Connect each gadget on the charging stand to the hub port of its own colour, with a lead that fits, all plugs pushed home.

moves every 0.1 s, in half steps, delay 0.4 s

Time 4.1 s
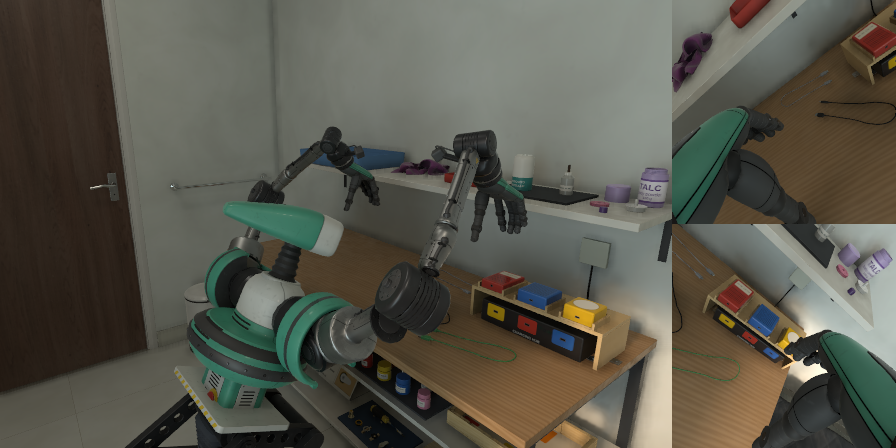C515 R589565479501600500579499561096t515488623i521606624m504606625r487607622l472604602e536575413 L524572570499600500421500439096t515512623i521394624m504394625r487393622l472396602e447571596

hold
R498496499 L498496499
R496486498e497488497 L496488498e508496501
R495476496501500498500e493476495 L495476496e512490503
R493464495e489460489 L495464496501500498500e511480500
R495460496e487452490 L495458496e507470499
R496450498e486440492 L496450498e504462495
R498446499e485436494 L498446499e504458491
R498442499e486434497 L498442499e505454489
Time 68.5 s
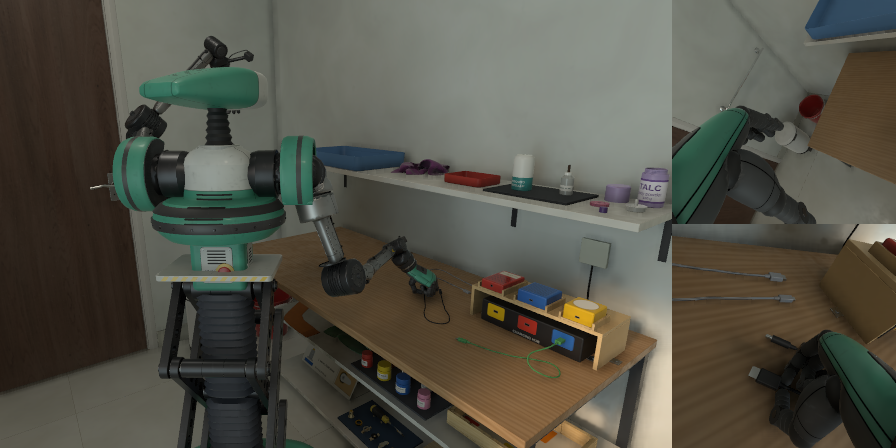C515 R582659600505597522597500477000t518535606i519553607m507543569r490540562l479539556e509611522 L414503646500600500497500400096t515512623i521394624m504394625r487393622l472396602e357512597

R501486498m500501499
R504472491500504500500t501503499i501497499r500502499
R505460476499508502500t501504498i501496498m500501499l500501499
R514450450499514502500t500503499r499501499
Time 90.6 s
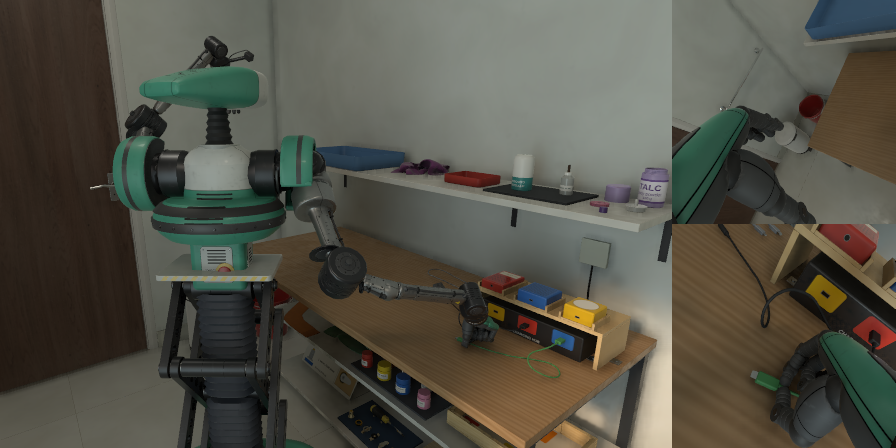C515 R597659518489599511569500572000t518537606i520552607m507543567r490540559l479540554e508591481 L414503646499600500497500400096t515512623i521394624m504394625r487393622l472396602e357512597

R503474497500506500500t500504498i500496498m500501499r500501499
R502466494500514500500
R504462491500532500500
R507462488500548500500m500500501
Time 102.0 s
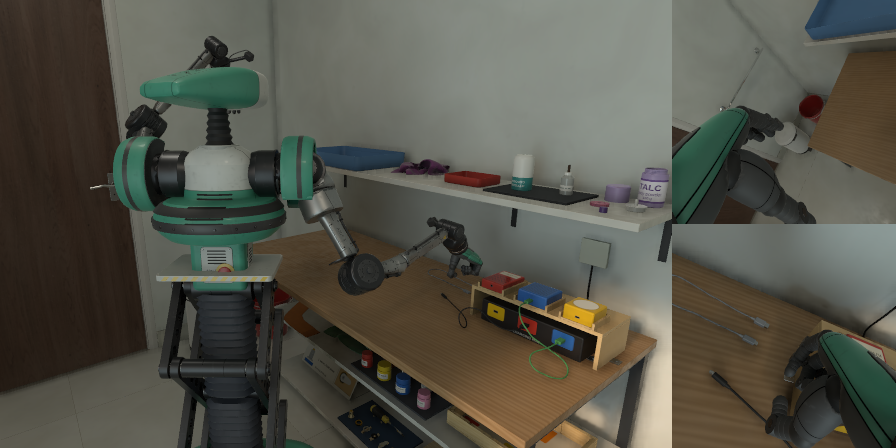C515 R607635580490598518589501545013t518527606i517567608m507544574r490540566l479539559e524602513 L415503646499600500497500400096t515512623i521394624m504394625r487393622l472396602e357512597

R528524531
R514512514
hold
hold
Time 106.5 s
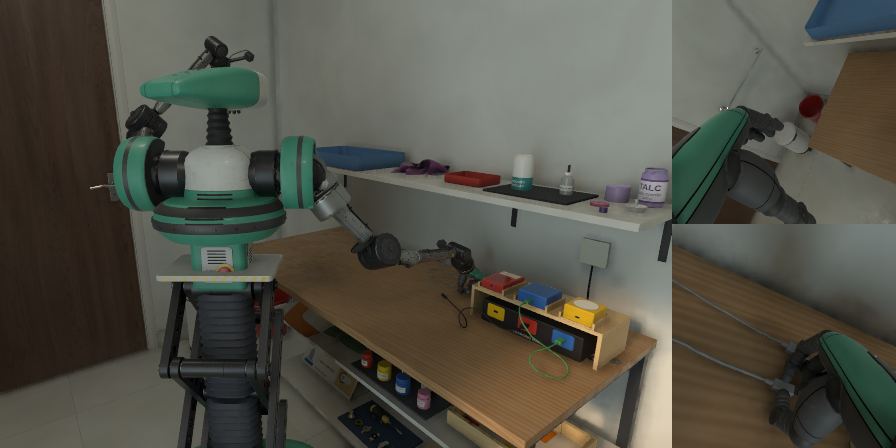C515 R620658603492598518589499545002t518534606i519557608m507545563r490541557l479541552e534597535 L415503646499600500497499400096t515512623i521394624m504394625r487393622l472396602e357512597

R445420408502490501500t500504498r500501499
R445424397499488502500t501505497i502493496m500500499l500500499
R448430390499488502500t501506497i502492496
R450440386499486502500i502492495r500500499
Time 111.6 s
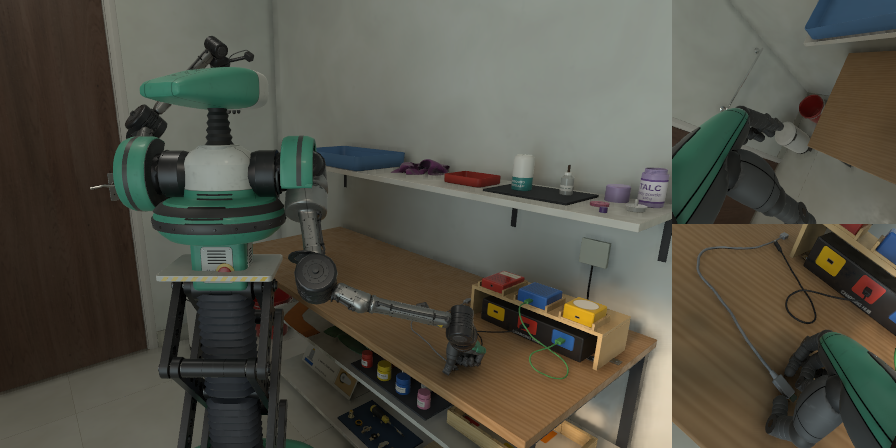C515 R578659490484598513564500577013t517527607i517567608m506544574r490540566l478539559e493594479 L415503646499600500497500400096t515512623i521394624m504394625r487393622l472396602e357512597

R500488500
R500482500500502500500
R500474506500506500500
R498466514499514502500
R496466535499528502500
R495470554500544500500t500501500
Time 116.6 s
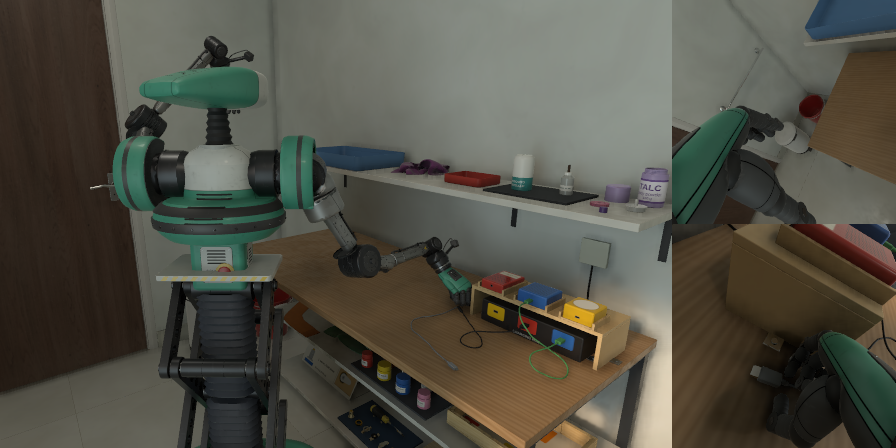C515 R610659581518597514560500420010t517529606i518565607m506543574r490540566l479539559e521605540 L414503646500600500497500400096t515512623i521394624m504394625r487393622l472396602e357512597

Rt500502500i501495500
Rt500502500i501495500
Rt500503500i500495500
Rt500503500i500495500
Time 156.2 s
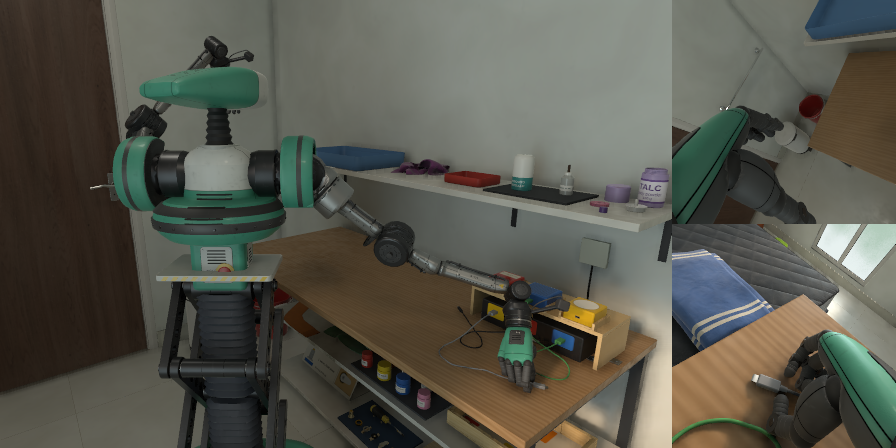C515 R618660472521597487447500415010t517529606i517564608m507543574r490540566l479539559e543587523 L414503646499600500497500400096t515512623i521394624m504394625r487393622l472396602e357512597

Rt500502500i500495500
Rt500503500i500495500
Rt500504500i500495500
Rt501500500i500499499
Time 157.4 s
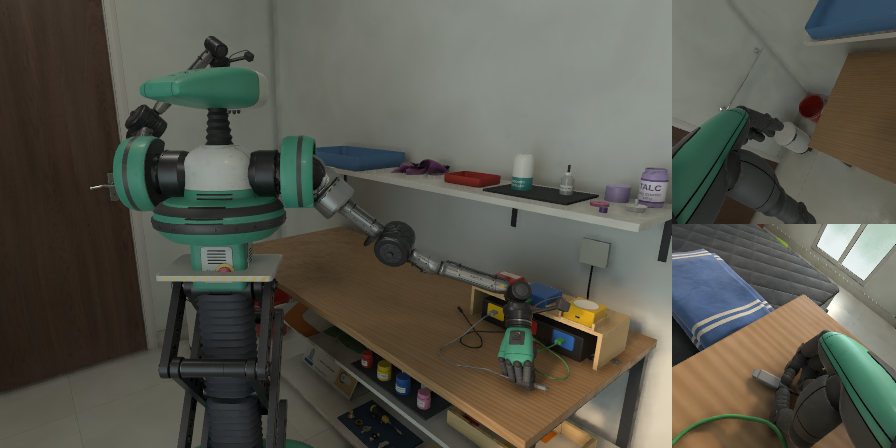C515 R618660472521597487447500415000t518535606i519553607m507543570r490540563l479539556e543587523 L414503646499600500497500400096t515512623i521394624m504394625r487393622l472396602e357512597

Ri501495498m500500497l500501498
R500500500t501506497m500500497r499501498
R500496500i501494497m500501498l500501499
R500492500t501507497l500501499
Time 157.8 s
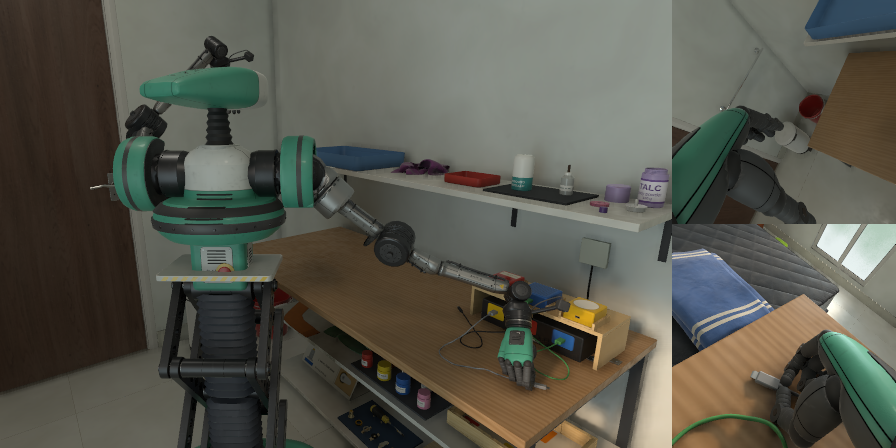C515 R618660472521597487447500415000t518536605i519552607m507543566r491540559l479539553e543587523 L414503646499600500497500400096t515512623i521394624m504394625r487393622l472396602e357512597

R498484499t500505498i500496498m500501499r500501499
R497472497500496500500t500503499i500497499m500501500r500502499l500501500
R492464494500488500500m500500501r500501500
R477456486499474502500m500500502r500500501l500500501
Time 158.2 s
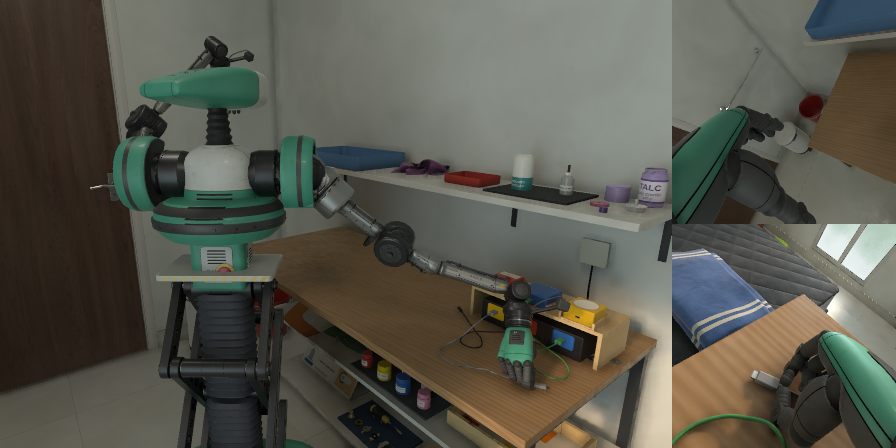C515 R618659472521597487447500415000t518536606i519552607m507544563r490541557l479541552e543587524 L415503646499600500497500400096t515512623i521394624m504394625r487393622l472396602e357512597

R465452481501460503500
R462452482501446503500t501504498i501496498
R469454487499440502500t501505498r500501500
R489454500497436501500t501506497i501495497m500500499r500501499
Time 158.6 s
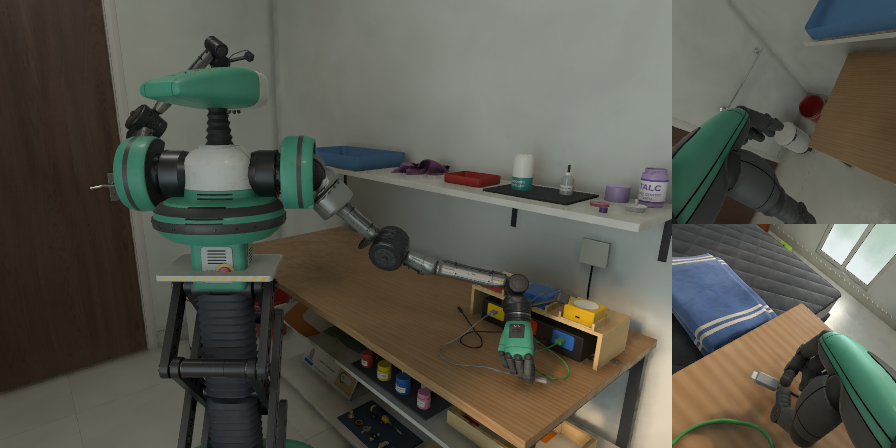C515 R616653470522597489454500411000t518536606i519552608m507545564r490542557l478541552e537594528 L415503646499600500497500400096t515512623i521394624m504394625r487393622l472396602e357512597

R514454514498438504500t500507497i501494497l500501499
R537456530498442504500t500504498i500496498
R552458541499448502500l501500500
R564460550499452502500m500500501r500500501l501499501
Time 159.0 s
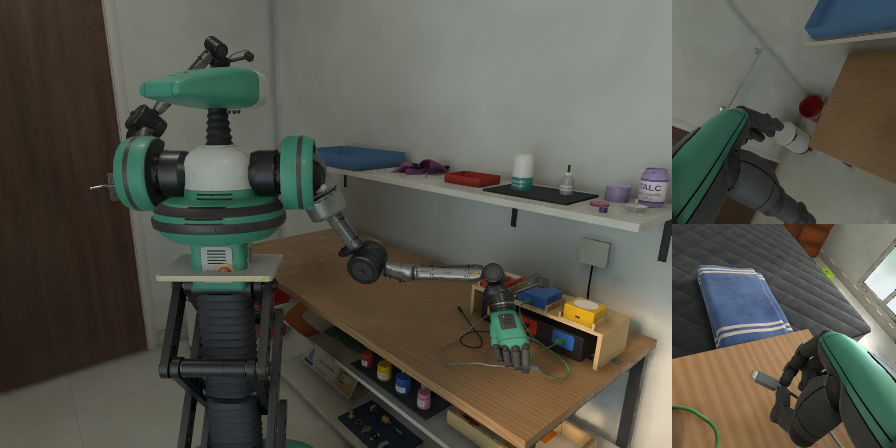C515 R610644468523597498491500400000t518537606i519552608m507545565r490542557l478541552e523605532 L414503646499600500497500400096t515512623i521394624m504394625r487393622l472396602e357512597

R570462555499456502500
R568472554499462502500
R563480547500468500500
R546492534500480500500t500505498i501495497
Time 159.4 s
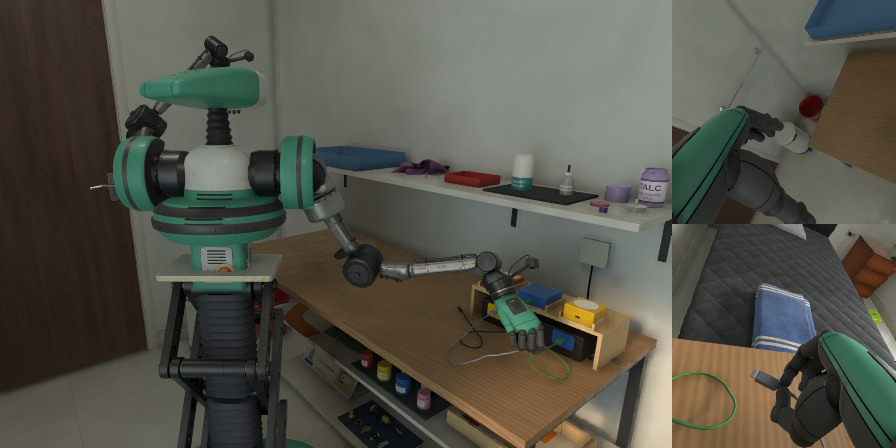C515 R619636476520598506528500404000t518537606i519552608m507545564r490543557l479541552e524604530 L415503646499600500497500400096t515512623i521394624m504394625r487393622l472396602e357512597

R529496523501490498500t500506498i501494497m500500499r500500499l500501499
R514500512t501505498i501495497r500500498
R505500504t501504498i501496498r500500499
R500500500500500500500m500500501r500500501l500499501
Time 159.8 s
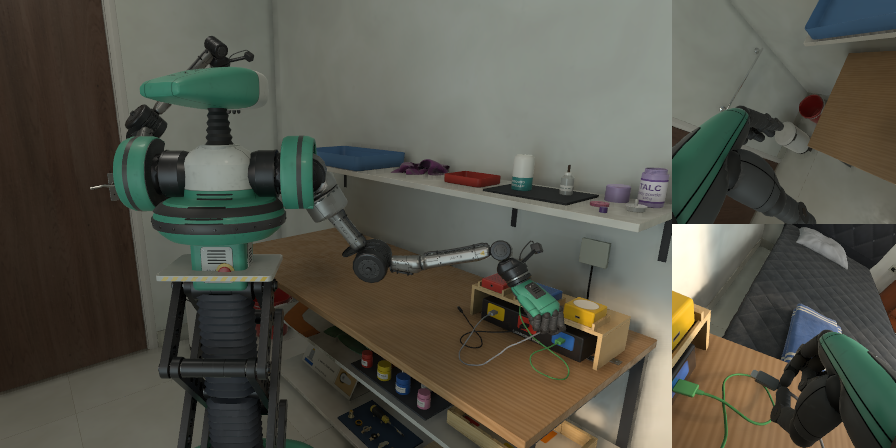C515 R632631485518598509549499413000t517537606i519552608m507545565r490543558l479541552e530600529 L415503646499600500497500400096t515512623i521394624m504394625r487393622l472396602e357512597

Rt500504498
hold
hold
hold
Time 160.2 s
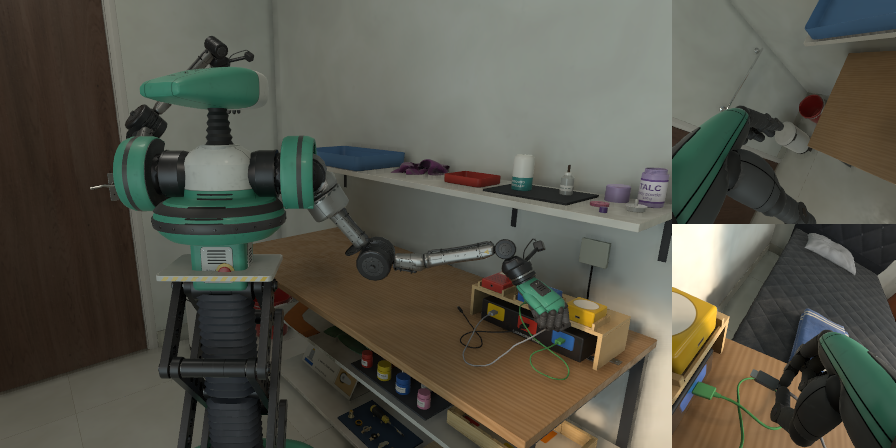C515 R634631487518598510550499413000t518537607i519552609m507545564r490542557l478542552e531599529 L414503646499600500497500400096t515512623i521394624m504394625r487393622l472396602e357512597

R510500502503498503500
R524500505504494506500
R539496510507492509500
R547498513506492511500
R546496515506492511500m500500501l501500501
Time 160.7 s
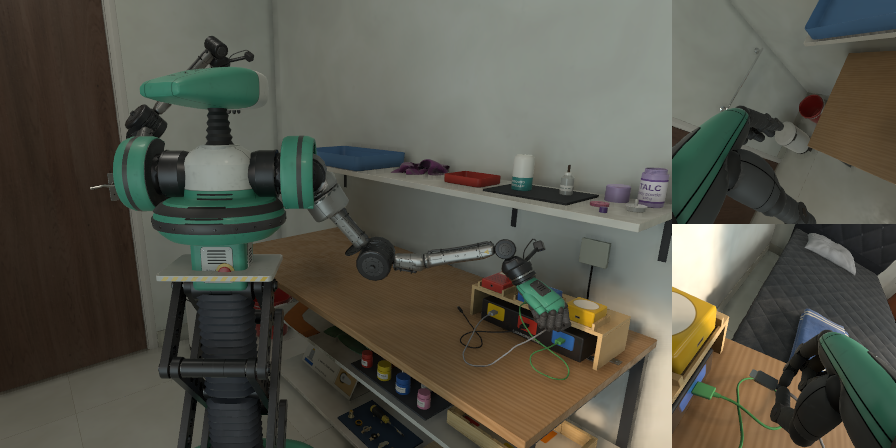C515 R634631487518598510550499414000t518537607i519552609m507545565r490542558l478541552e532599528 L415503646499600500497500400096t515512623i521394624m504394625r487393622l472396602e357512597

R538498513503492508500t500505498i501495497l501500500
R527496513503496503500t500506497i501494496m500500499r500500499
R518498509l500501499
R510498506500500500500t500504498i500496497
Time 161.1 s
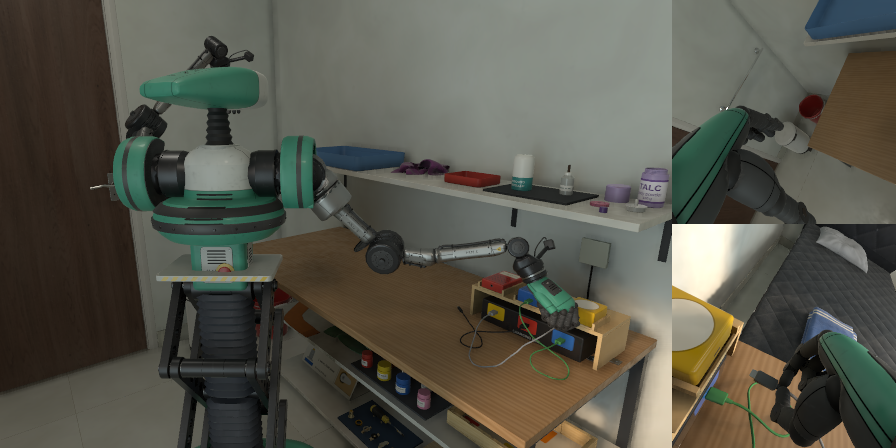C515 R641631490510598515555507417000t518537607i519552609m507545565r490542558l478541553e541590525 L415503646499600500497500400096t515512623i521394624m504394625r487393622l472396602e357512597

R507500505t501504498m500500501
Rr500500501l500499501
hold
hold
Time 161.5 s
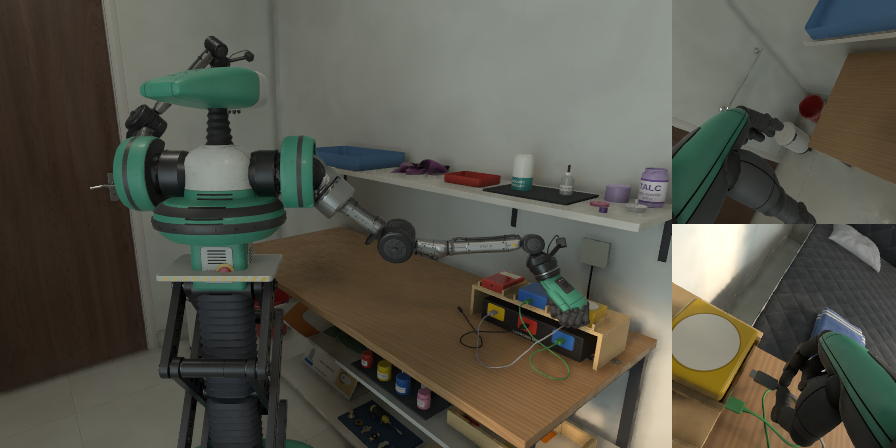C515 R646631492507598517557510418000t517537607i519552609m507545564r490542557l478541552e545584524 L415503646499600500497500400096t515512623i521394624m504394625r487393622l472396602e357512597

R500498500506498502500
R502498501510496502500
R504496500510496502500
R504498502508496501500
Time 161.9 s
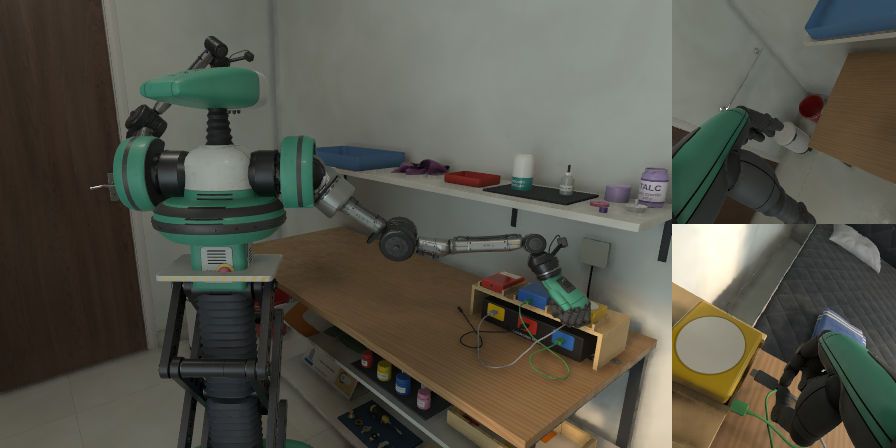C515 R647631493507598517557510418000t517537607i519552608m507545565r490542558l478541553e545584524 L415503646499600500497500400096t515512623i521394624m504394625r487393622l472396602e357512597

R504498502506498502500
hold
hold
hold
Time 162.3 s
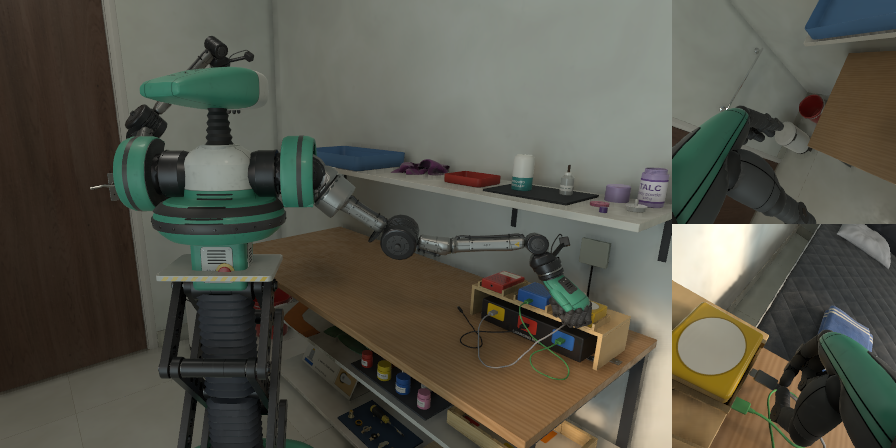C515 R647631493506597522558515420000t518537607i519552608m507545565r490542558l478541553e547582523 L415503646499600500497500400096t515512623i521394624m504394625r487393622l472396602e357512597

hold
hold
hold
R499502502
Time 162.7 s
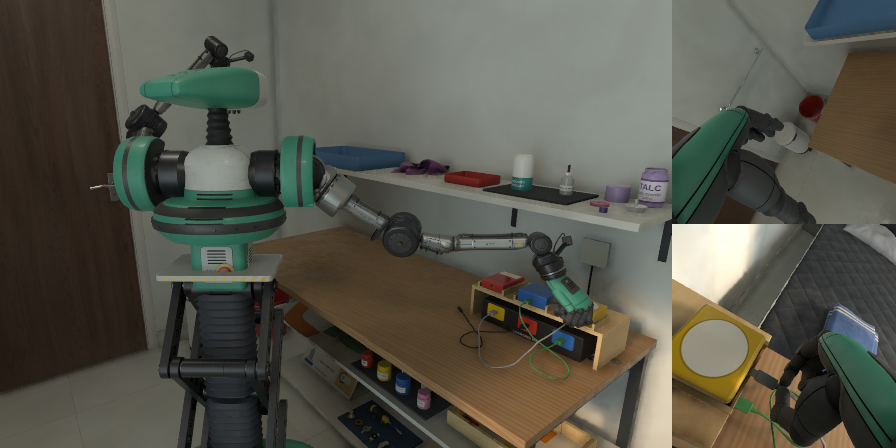C515 R648631493505597524559517421000t518537607i519552608m507545565r490542558l478541553e548581523 L415503646499600500497500400096t515512623i521394624m504394625r487393622l472396602e357512597

hold
R501500503
hold
R504498502
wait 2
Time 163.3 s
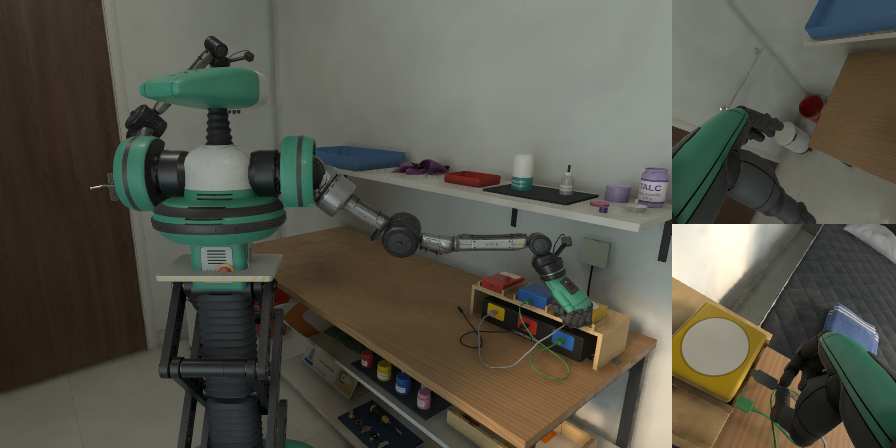C515 R648631494505597524559517421000t518537607i519552608m507545565r490542558l478541553e548581523 L415503646499600500497500400096t515512623i521394624m504394625r487393622l472396602e357512597

R501498503
R503498503
hold
Rt500505497i501496498
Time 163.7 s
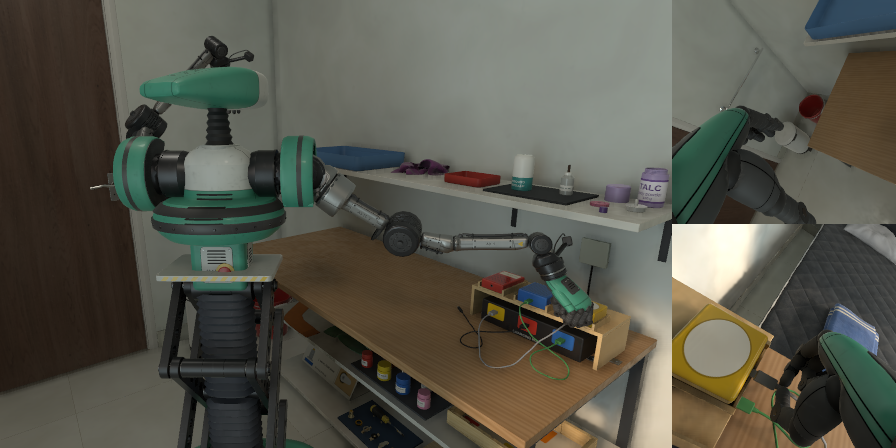C515 R648631494505597524559517421000t518537607i519552608m507545565r490542558l478541553e548580523 L415503646499600500497500400096t515512623i521394624m504394625r487393622l472396602e357512597

hold
hold
hold
hold
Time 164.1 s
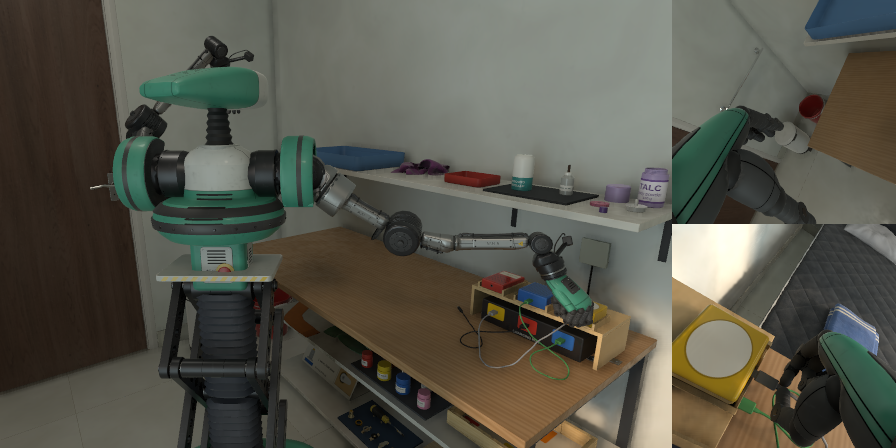C515 R648631494505597524559517421000t518537607i519552608m507545565r490542558l478541553e548580523 L414503646499600500497500400096t515512623i521394624m504394625r487393622l472396602e357512597

hold
hold
R502500501t501504498m499500501
Ri500496498r500499501l501500501
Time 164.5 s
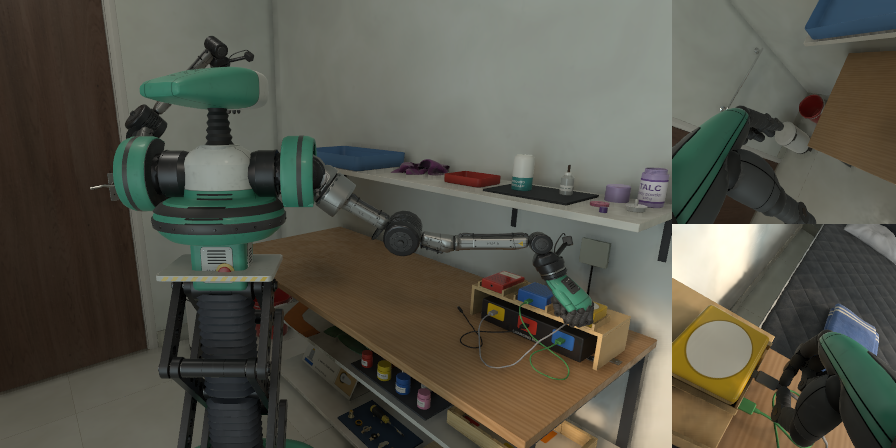C515 R648631494505597524559517421000t517537606i519552609m507545565r490542558l478541553e548580523 L415503646499600500497500400096t515512623i521394624m504394625r487393622l472396602e357512597

R503498503
hold
R503498503t501503498m500499501
R503500503t501504498
hold
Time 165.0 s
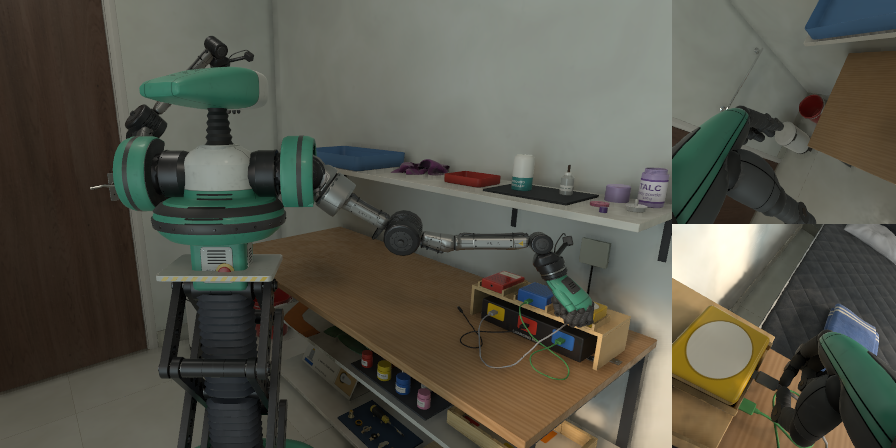C515 R649631494505597524559517421000t517537607i519552609m506545566r490542559l479541554e548579523 L414503646499600500497500400096t515512623i521394624m504394625r487393622l472396602e357512597

Ri501495497m500500499
Rt501505498r499501499l500500499
Rm500501498r499501498
Rm500501498l500501498
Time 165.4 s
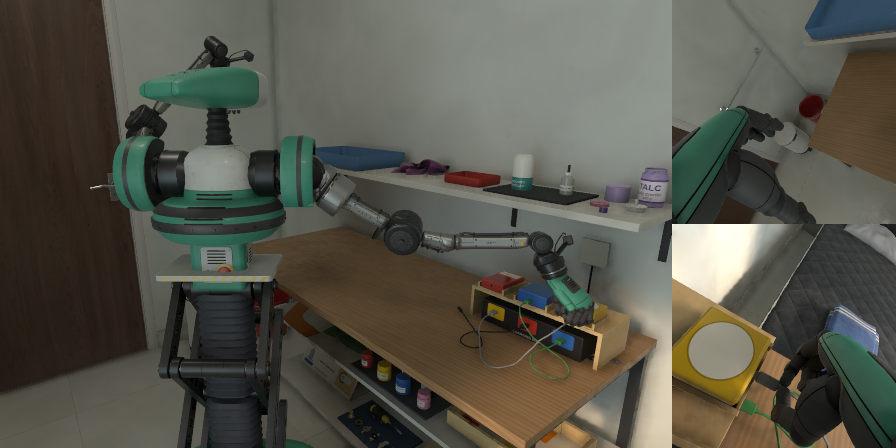C515 R649631495505597524559517421000t517537607i519553609m506544567r490541559l479541554e549579523 L414503646500600500497500400096t515512623i521394624m504394625r487393622l472396602e357512597

Rt501506497i502494496m500501498r500501498
R503500503
R505500504m500500499
R506498507i500493496m500500499r500500499l500500499
R506498507
hold
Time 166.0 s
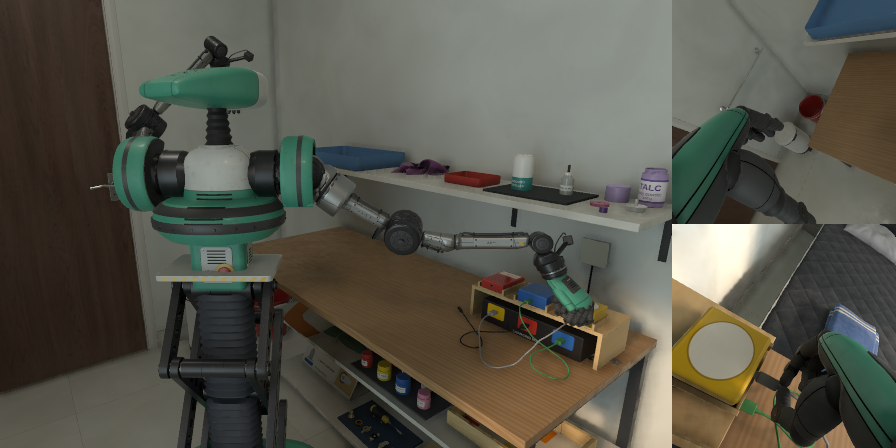C515 R649631494505597524559517421000t518537607i520553609m506545564r490543557l478542552e549579523 L414503646500600500497500400096t515512623i521394624m504394625r487393622l472396602e357512597

R502500501
Rt500505498
hold
hold
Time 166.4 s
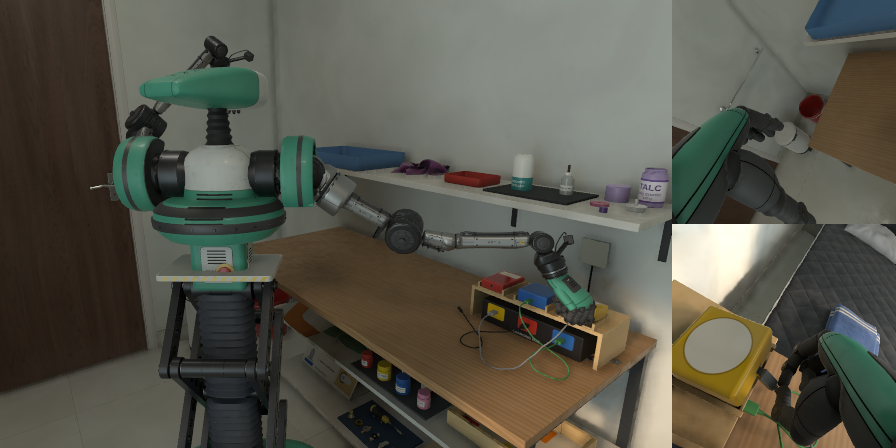C515 R650630496505597524559517421000t518539606i520550608m506545563r490543556l478542551e549578523 L415503646499600500497500400096t515512623i521394624m504394625r487393622l472396602e357512597

hold
hold
R487500495t501504498
R470500488500502500500t501500499i500501498m500499503r500499502l500499501
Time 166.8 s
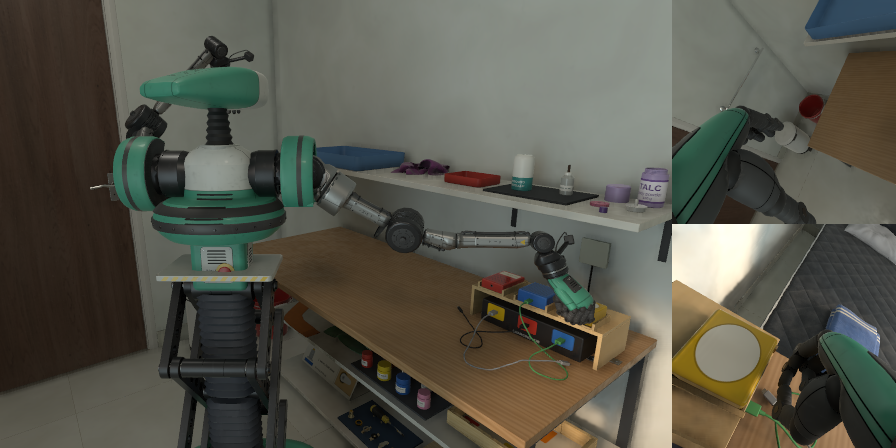C515 R650630495505597524559517421000t517540606i520550608m506545563r490543556l478542551e549578523 L415503646499600500497500400096t515512623i521394624m504394625r487393622l472396602e357512597

R451504482498508499500t500493502i499509500m500498507r500498506l501499503
R439506481494512498500t500489502i499515501m500500507r500497507l501498507
R433512483492518499500t500490502i498512501m500500506r500499507
R437516485492522499500i498507500m500500505
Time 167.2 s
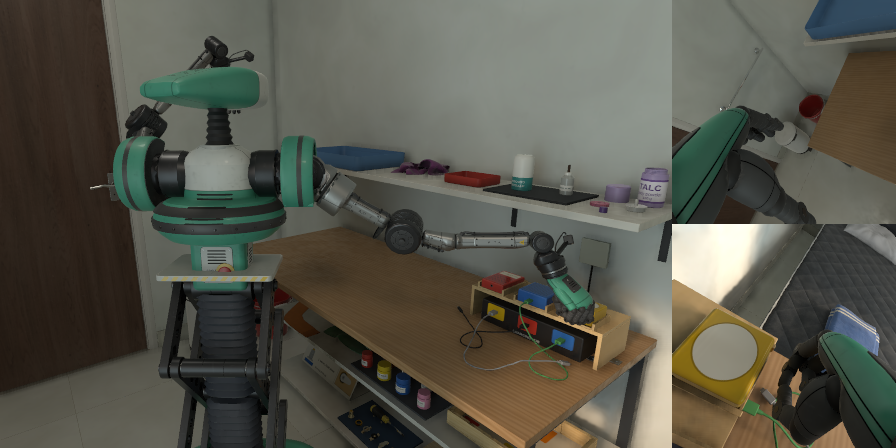C515 R646631494505597524558517420000t518539605i520552607m506544565r490542557l478541551e547581523 L415503646499600500497500400096t515512623i521394624m504394625r487393622l472396602e357512597

R443520487490524498500t500498499r500500502l500500502
R446524489490526498500r500500501l500500502
R449528492490526498500
R453532494491526496500
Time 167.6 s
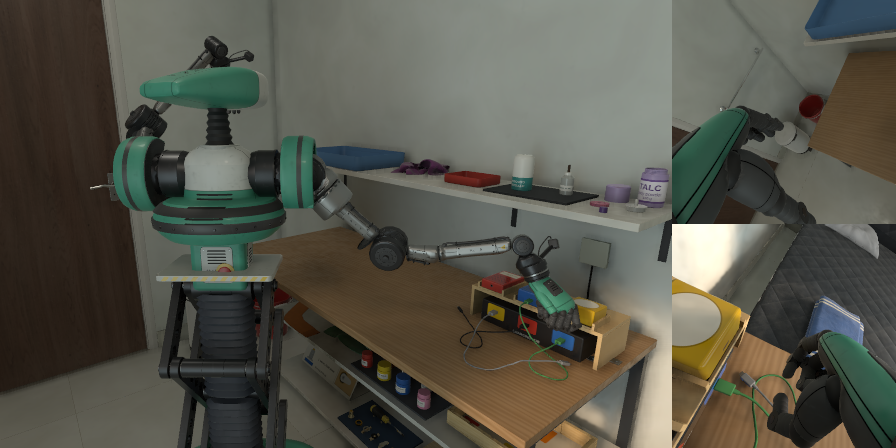C515 R635633490509598519549512414010t518529608i518565608m506543572r490540565l479539558e537594528 L414503646499600500497500400096t515512623i521394624m504394625r487393622l472396602e357512597

R455540494491524496500
R457548495490524498500
R465558496494516500500
R475560498
